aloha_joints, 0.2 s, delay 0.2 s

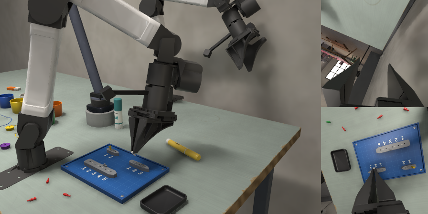R joints 40 14 108 70 103 -39, 288 -193 64, 0 -30 -95, -99 15 -5, 4. L joints -14 -16 115 45 65 -8, 366 305 170, 62 -28 -73, 13 96 -26, 75. Camera 657 -656 361, -51 79 -32, 84 54 0
[-0.237, -0.283, 2.002, 0.789, 1.134, -0.134, 1.00, 0.705, 0.240, 1.877, 1.226, 1.804, -0.682, 0.05]

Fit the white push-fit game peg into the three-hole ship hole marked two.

[-0.237, -0.283, 2.002, 0.789, 1.134, -0.134, 1.00, 0.771, 0.390, 1.795, 1.276, 1.859, -0.660, 0.00]
